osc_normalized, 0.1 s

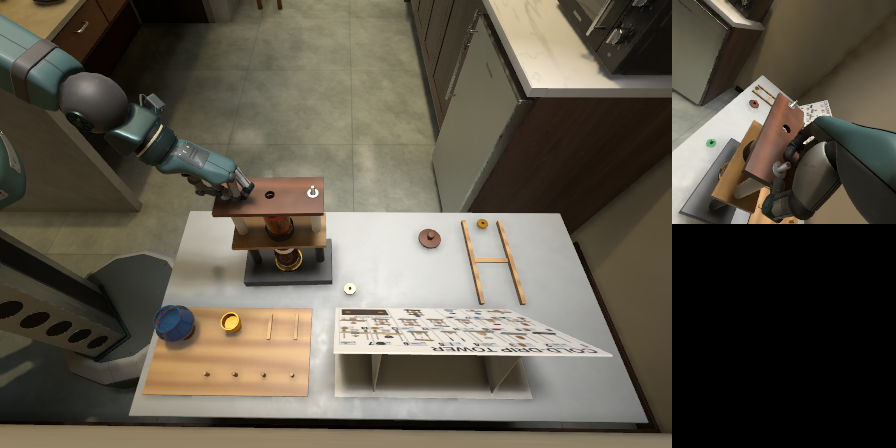R 435 -476 302, 2 -3 -100, 60 -80 4, 18, tips 17 21 107, 18 66 108, 7 44 68. Base. Camera 339 -877 787, 36 39 -85, 73 -68 -1

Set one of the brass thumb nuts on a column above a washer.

[0.000, 0.000, 0.006, 0.000, 0.000, 0.000, 0.59, 0.000, 0.000, 0.000, 0.000, 0.000, 0.000, 0.000, 0.000, 0.008, 0.000, 0.000, 0.000]
